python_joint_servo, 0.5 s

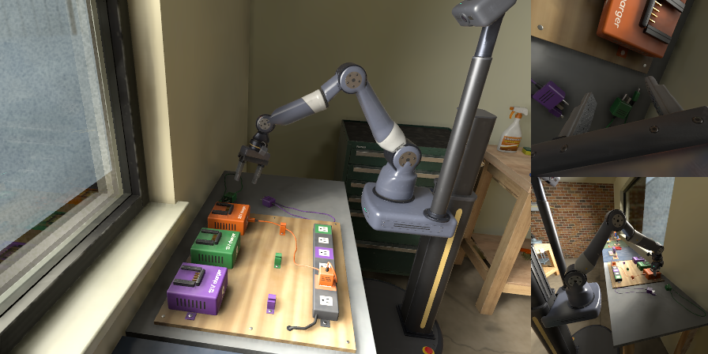R joints -8 46 70 15 47 51, 646 120 142, 27 22 -94, 74 57 35, 70. Torso joints 538. Base. Camera 447 1289 693, 10 -91 -41, -99 -13 4
arm.servo_j([-0.131, 0.802, 1.229, 0.259, 0.816, 0.892])
arm.gripper.move(0.070)
torso.move(0.538)
base.move(0.000, 0.000, 0.000)

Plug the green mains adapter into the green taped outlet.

arm.servo_j([0.036, 0.893, 1.118, 0.499, 0.933, 0.948])
